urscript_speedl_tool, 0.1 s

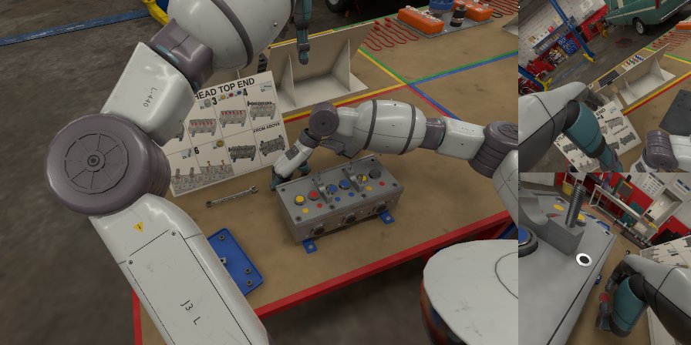R 32 752 614, 0 100 0, -94 0 -35, 12, tips 24 35 133, 26 81 135, 8 54 93. L 44 314 687, 0 100 0, 33 0 -95, 119, tips 22 14 152, 30 -130 154, 6 -130 154. Base. Camera 752, -7 73 68, 100 9 0

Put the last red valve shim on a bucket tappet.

speedl(in_tool([0.000, 0.000, 0.000, 0.00, 0.00, 0.00]), a=5) # right
rq_move(244) # right
set_thumb([0.000, 0.000, 0.000]) # right
set_index([0.000, 0.000, 0.000]) # right
set_middle([0.000, 0.000, 0.000]) # right
speedl(in_tool([0.000, 0.000, 0.000, 0.00, 0.00, 0.00]), a=5) # left
rq_move(0) # left
set_thumb([0.000, 0.000, 0.000]) # left
set_index([0.000, 0.000, 0.000]) # left
set_middle([0.000, 0.000, 0.000]) # left
set_base([0.000, 0.000, 0.00])
